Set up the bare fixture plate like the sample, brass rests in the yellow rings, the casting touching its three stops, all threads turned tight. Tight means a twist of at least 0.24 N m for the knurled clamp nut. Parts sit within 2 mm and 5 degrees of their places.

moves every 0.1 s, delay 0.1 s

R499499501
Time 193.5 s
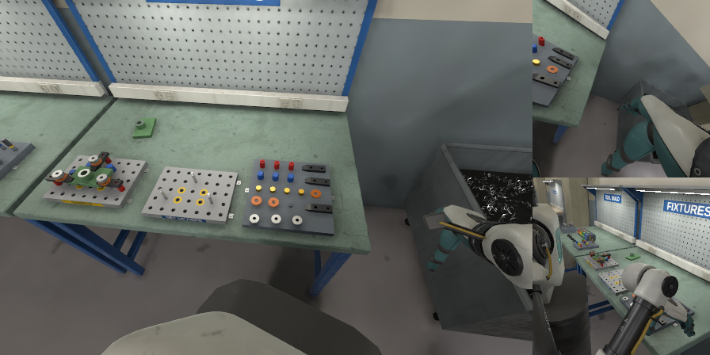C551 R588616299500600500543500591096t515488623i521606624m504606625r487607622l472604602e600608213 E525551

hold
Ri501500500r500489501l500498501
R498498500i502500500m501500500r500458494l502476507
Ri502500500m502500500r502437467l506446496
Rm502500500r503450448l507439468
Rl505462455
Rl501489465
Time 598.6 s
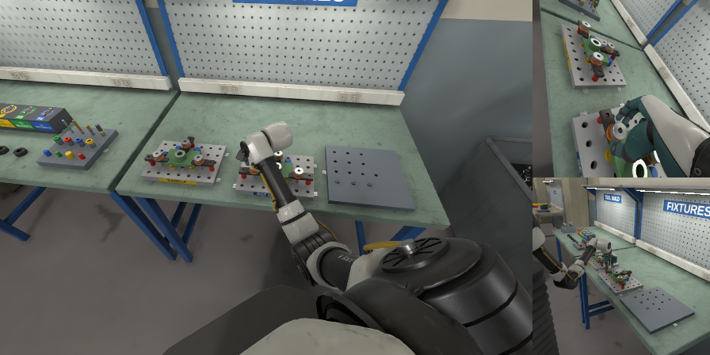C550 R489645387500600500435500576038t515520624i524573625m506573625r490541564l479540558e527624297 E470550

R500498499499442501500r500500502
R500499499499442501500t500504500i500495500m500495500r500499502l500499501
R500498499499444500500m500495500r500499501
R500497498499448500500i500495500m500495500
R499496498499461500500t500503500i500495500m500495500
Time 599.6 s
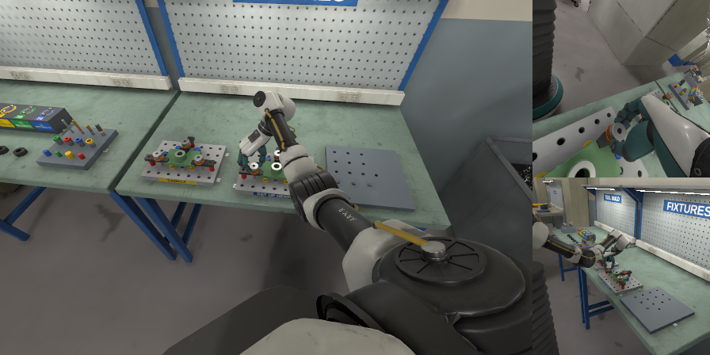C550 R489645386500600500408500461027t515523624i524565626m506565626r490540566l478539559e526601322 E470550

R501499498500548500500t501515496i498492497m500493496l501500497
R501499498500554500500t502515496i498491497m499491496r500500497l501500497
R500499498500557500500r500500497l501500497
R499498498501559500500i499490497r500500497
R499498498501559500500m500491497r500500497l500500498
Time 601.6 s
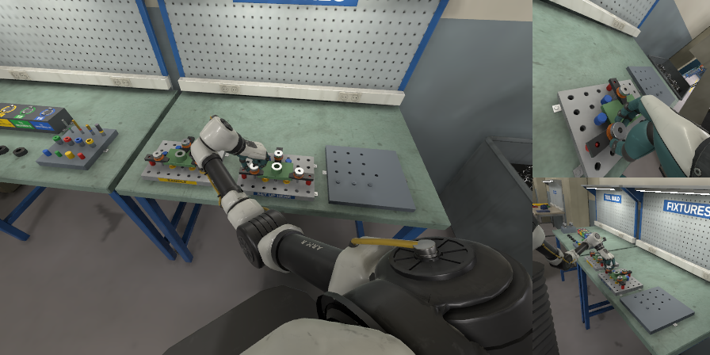C550 R489646386500600499585500552031t515523624i525568626m506568625r490541557l478541552e498610302 E470550

R500498499501442500500t500499500i499504500m500504500r500499503l500499503
R500498499501442500500r500500505l500499505
R500499499501442500500r500500504
R500498499500442500500r500500504l501500504
R500498499500442500500
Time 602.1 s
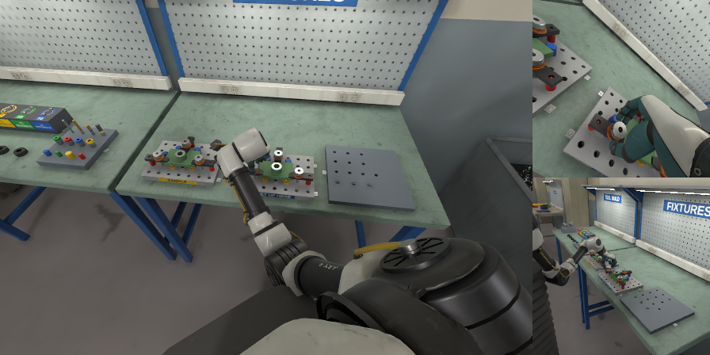C550 R489646387500600500500500600038t515520624i524574625m506574625r490540564l478539558e512623291 E470550

R500498499500443500500r500500502
R499499499500442501500
R499498499499443501500
R500498499499442500500
R500498499499442500500
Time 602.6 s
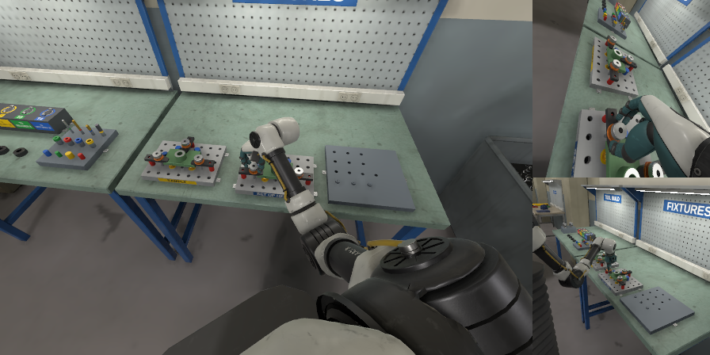C550 R489646386500600500415500553038t515520624i524574625m506573625r490540566l479539560e532621302 E470550

R500498499499443501500t500504500i500495500m501495500
R500497499499446501500
R500497499499454501500t500504500i500495500m500495500
R499497498500470500500t500504500i500495500m500495500
R500497498500486500500i500495500m500495500
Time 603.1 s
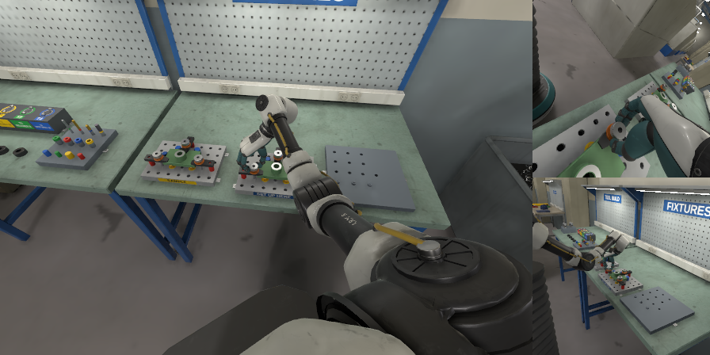C550 R489646386500600500406499466029t515524624i524568626m506568625r490540566l479539560e528605320 E470550

Rt499499500i500494500m500495500
R501498498500506500500t500502499i500498499m500499499
R501499498500524499500t500509498i499496498m500496498r500500498l500500499
R501499499500541499500t501517496i499494498m500494497r500500497l500500497
R501498499500551500500t502518496i499492498m499492497r500500497
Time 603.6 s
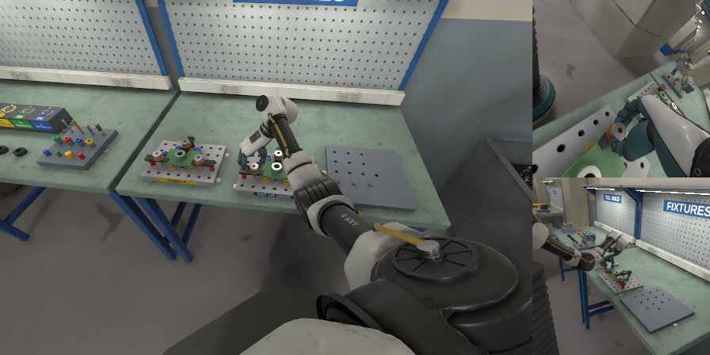C550 R489646386500600499402500479025t515525624i524565625m507566625r490540565l479539559e529605320 E470550

R500498498501555500500m499491497r500500497l501500497
R499498498501557500500t503515496i498491497r500500497
R499498499500558500500i498490497r500500497l501501498
R499498499500558500500r500500497l500500498
R499498499501558500500
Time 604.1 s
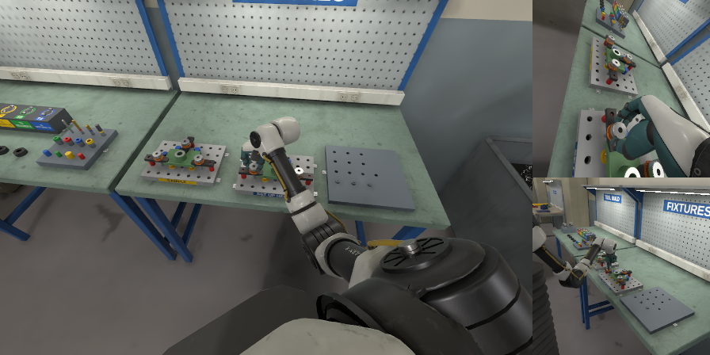C550 R489646386500600499429500570024t515527624i524566625m506566625r490540560l479540555e533621301 E470550

R499498498501557499500r500501497l500500498
R500498498500558499500
R500498499499558499500
R499498499500558499500r499501499l500501499
R499498498500558498500t501513497i498492498m500493497
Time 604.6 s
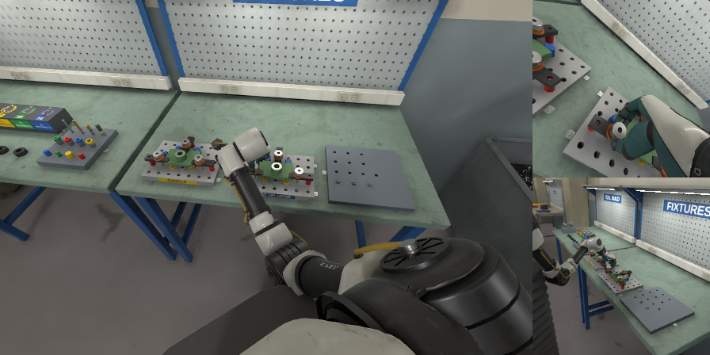C550 R489646387499600500522501598024t516526624i524565625m506565625r490541557l479540552e513623291 E470550

R499498498500558499500t501511497i498493498m500494497r500501499l500501499
R499498499500558499500t501512497r500501499l500501499
R499498498500555499500t501514496i499491497m500493497
R499497498500537500500t501516496m500492498r500501499
R500497498500517500500m500492497
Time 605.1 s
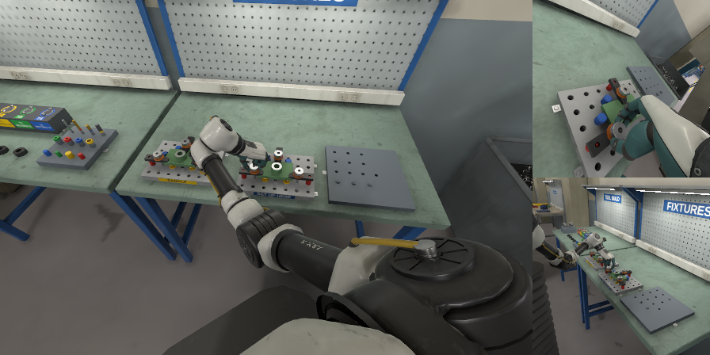C550 R489646386500600500593500536024t515526624i524565625m506565625r490542556l478542551e498610302 E470550

Ri498491498
Rt503516496
Rt502514496i498492498m500493497
R500498498500501500500t501508499i499495499m500496499
R499498498500503500500t499501500i500499500m500499500
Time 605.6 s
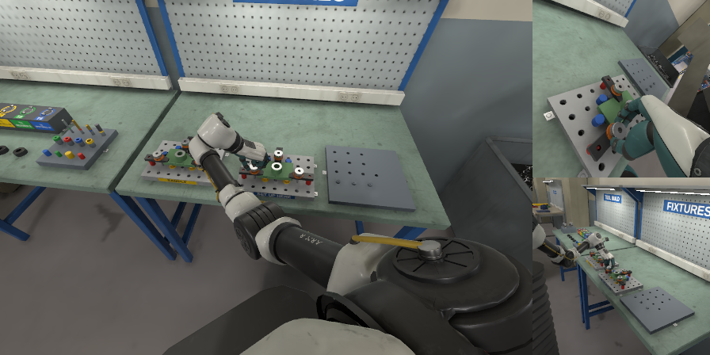C550 R489646386500600500596500529024t516526624i524565625m506565625r490543556l478542551e497607305 E470550

R499498499500494500500t499498500i500502500m500502500
R499499499500472501500t499496500i500504500m500504500
R499499498500452501500t500494500i500507500m500507500r500499502l500499501
R500498497501444500500t500496500m500506500r500499504l501498503
R501498498501442500500t500498500r500497504l501498506
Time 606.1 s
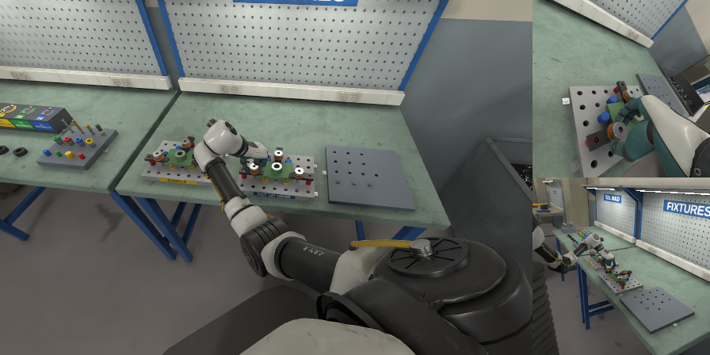C550 R489646386499600499574501567036t515521624i524571626m506571626r490542557l478541552e500613299 E470550

R501498499501442500500m500501500r500499505l500500504
R500498500501442500500l500500502
R499498500500443500500r500500502l500500502
R500499499500442500500r500500502
R500499499500443500500r500500502l500500502
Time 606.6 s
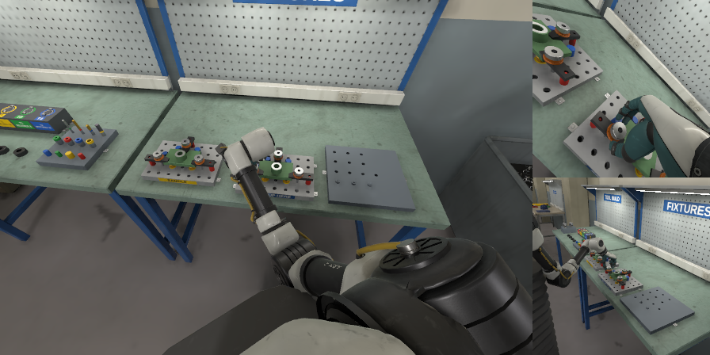C550 R489646387500600500482500598039t515520624i524573626m506574626r490540563l478540557e516624292 E470550

R500498499500443500500r500500502
R499498499500442500500r500500502
R500498499499443501500
R500498499499443501500l501499501
R500498499499443501500t500505500i499493500m500495500
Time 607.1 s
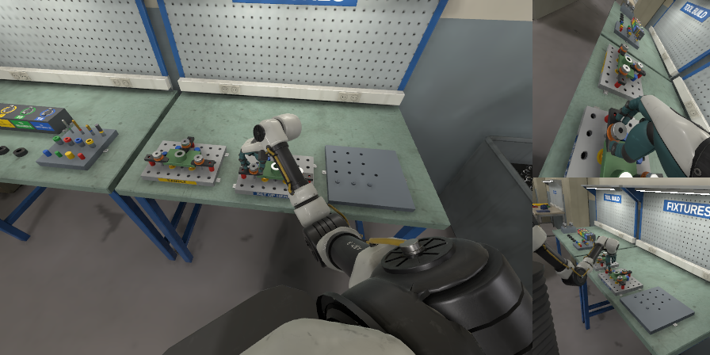C550 R489646386501600500407500537039t515520624i524573626m506574626r490540565l478540559e534619305 E470550

R500498499499445500500
R500497498499452500500t500505500i500493500m500494500
R499496498500468501500t500504500i500498500m500495500
R500497498500484501500t500501500m500495500
R501498498500495500500t500500499m500494500
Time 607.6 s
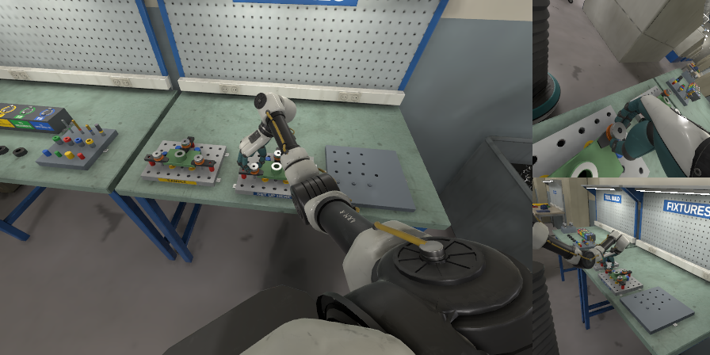C550 R489646386499600500408499461027t515524625i524567626m506566626r490540566l479539560e527603321 E470550

R500498498500505499500t500505499i500495499m500498499
R500499499500523499500t500512497i499492498m500495497r500500498l500500498
R501499499500539500500t501514497i499492498m500495497r500500497
R501498498500550500500t502514497m500495498l501500497
R500498498500555500500t502515497i499492498m500493498r500500497
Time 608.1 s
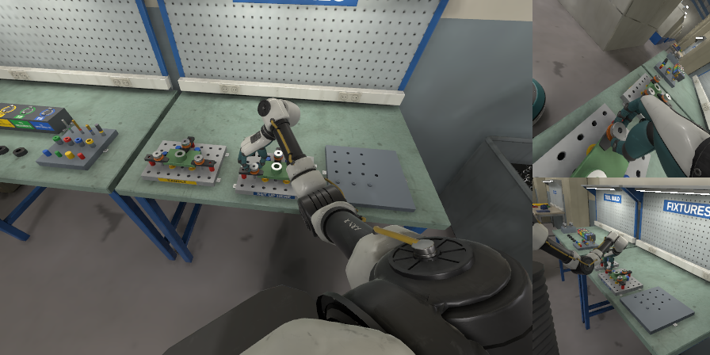C550 R489646386500600500400500495024t514526624i524565626m506566625r490540563l479539558e531608317 E470550

R500498498500557500500t503516496i499491497m500492497r500500497l501501497
R499499498501558500500i498490497m500491496
R499499498501558500500t504516496r500500497l500500498
R499498498500559499500l500500498
R500498499500559499500r500501497l500500498
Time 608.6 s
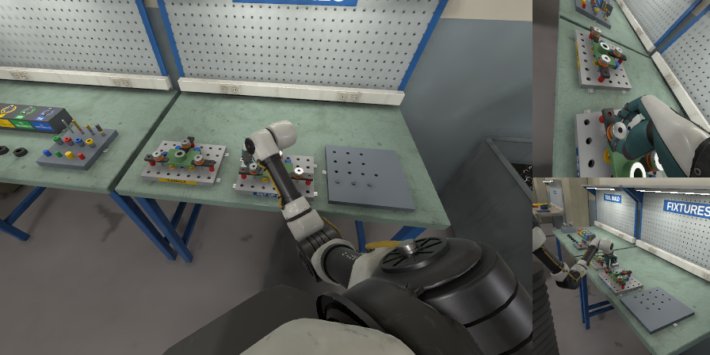C550 R489646386499600500442500581024t514527624i524565626m506566625r491540559l479540554e530623298 E470550

R500498499500559499500
R499498498501558499500
R499498498500558499500m500492497r499501499l500501499
R499498498500558499500
R499498499500557499500
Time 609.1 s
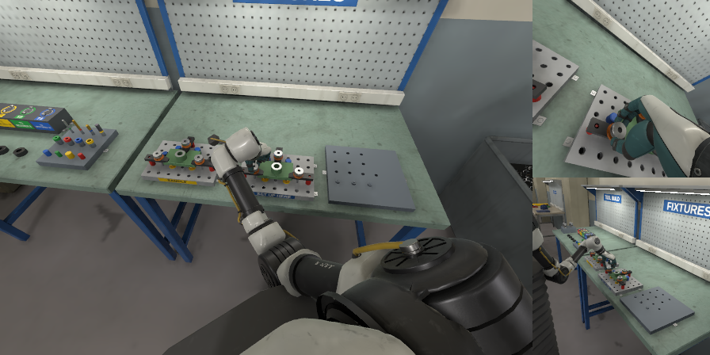C550 R489646387499600500540501592024t515527624i524565626m506565625r490541557l479540552e509622291 E470550

R499498499500557499500r500501499l500501499
R499498499500556499500t503514497i499491498m500493498
R499498498500543499500t501506499i499496499m500497499
R500498498499522499500t500499500i500501500m500501500r500499501l500499501
R499498498499490500500t501497500i500503500m500503500
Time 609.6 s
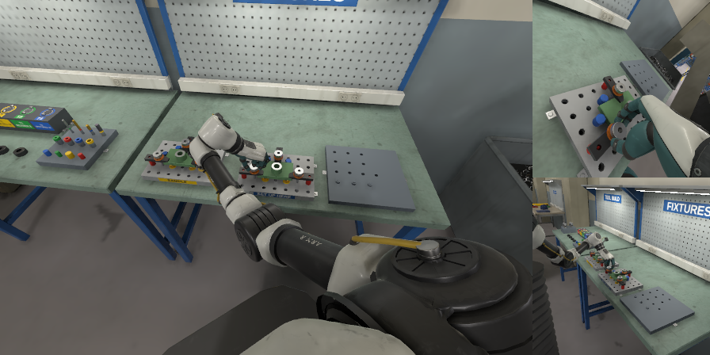C550 R489646386500600501596500528025t514526624i524565626m506566625r490542556l478542551e497608304 E470550

R499498498500462500500t501496500i500505500m500505500
R500498498500446500500t501494500i500508500m500506500r500500503l500500502
R500498498500443500500t500497500i499505500m500505500r500499504
R500498499500443500500m500502500l501499505
R500499499501443500500r500499505l500500503
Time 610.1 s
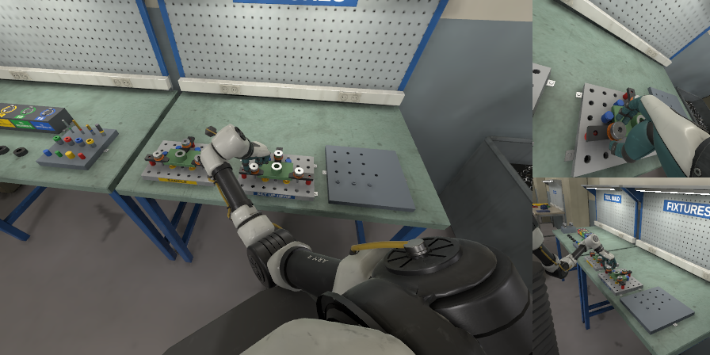C550 R489646386500600499553501585038t515520624i524573626m506573625r490540560l478541554e503618295 E470550

R500498500501442500500r500500504l500500503
R500498499501442500500r500501503l500500502
R500498499500441500500r500500502
R500499498500442500500r500500502
R499499498499443501500l501500501
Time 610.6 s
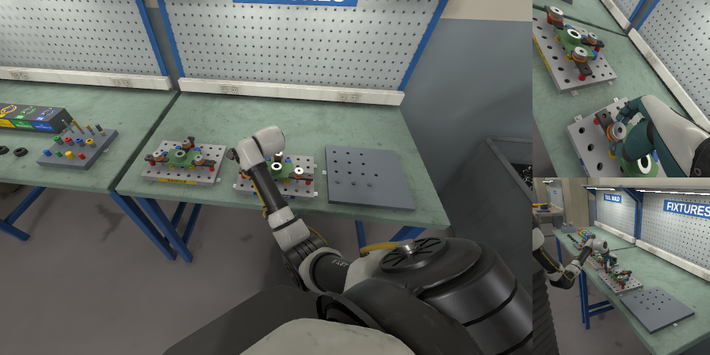C550 R489646387501600500455500589038t515520624i523573626m506573625r490540565l478540558e522624294 E470550

R499498499499442501500
R500498499499441500500l500499501
R500498499499443500500t500504500i500495500m500496500l500499501
R500498499499445501500t500505500i500494500m500495500
R500497499499447501500t500505500i500494500m500495500
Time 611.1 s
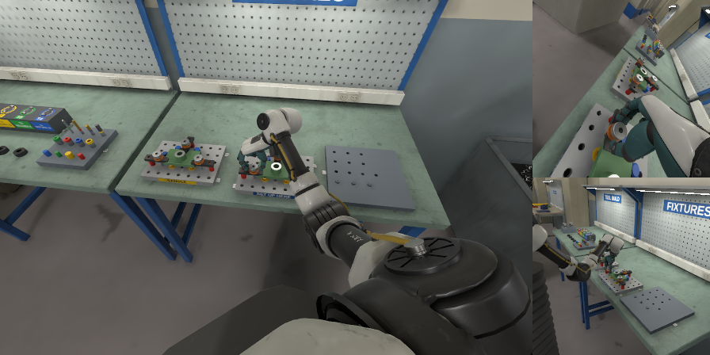C550 R489646386501600500400501509034t515522624i523571626m506571625r490540566l479539559e534615310 E470550

R500497498500458501500t500504500i500493500m500495500
R499497498500475500500t500504500i500498499m500495500
R500498498500490500500t499500500m500495500
Rt499505499i500495499m500498499
R501498499500512500500t500512497i499492499m500496498r500500497l500501498
